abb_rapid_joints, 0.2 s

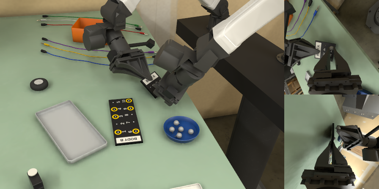R joints 12 53 74 50 30 -6, 449 -68 34, -16 86 -49, -25 45 86, 5. L joints 30 33 106 13 63 78, 401 -29 29, 14 -60 -79, -61 57 -54, 12. Camera 776 644 563, -32 -73 -60, -93 38 3
T_ROB_R: MoveAbsJ [12.0,53.4,73.6,50.1,29.6,-6.0], vmax, fine, tool0;
T_ROB_R: g_MoveTo 5.3;
T_ROB_L: MoveAbsJ [29.8,33.3,105.6,13.2,63.0,77.6], vmax, fine, tool0;
T_ROB_L: g_MoveTo 12.4;

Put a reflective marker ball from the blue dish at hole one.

T_ROB_R: g_MoveTo 0.0;
T_ROB_L: MoveAbsJ [29.8,33.3,105.7,12.4,63.0,77.7], vmax, fine, tool0;
T_ROB_L: g_MoveTo 9.3;
